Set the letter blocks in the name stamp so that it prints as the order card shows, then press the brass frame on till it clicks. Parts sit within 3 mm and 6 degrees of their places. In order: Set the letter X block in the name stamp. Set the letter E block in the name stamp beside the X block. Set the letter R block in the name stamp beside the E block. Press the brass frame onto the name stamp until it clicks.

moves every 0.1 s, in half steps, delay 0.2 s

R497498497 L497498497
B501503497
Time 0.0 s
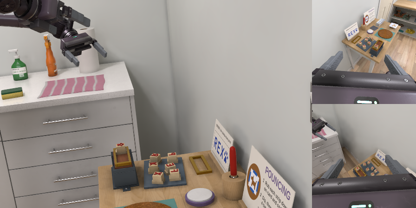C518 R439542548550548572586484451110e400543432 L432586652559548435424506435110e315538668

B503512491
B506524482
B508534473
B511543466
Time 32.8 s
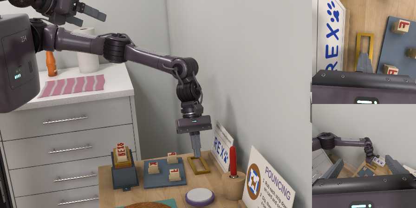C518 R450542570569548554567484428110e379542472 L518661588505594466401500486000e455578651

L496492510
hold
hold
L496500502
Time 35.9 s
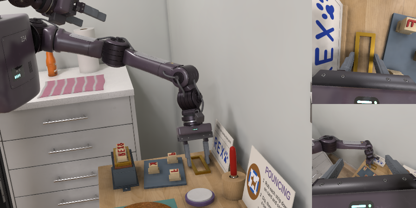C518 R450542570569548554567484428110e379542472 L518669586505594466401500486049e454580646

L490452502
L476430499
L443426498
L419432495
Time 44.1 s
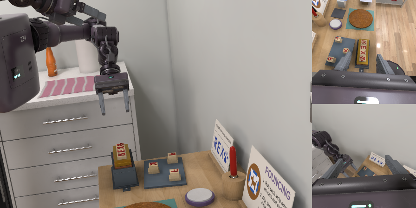C518 R450542571569548554567484428110e379542472 L455619592510573432401500487066e429568711

hold
hold
hold
hold
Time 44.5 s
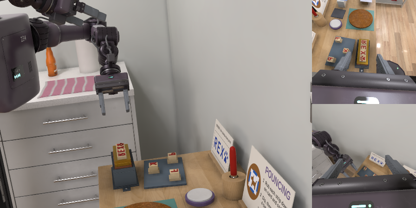C518 R450542571569548554567484428110e379542472 L455619592510573432401500487066e429568711

hold
hold
hold
hold
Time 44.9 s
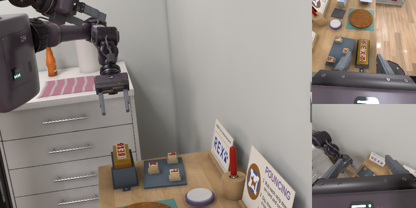C518 R450542571569548554567484428110e379542472 L455619592510573432401500487066e429568711

done
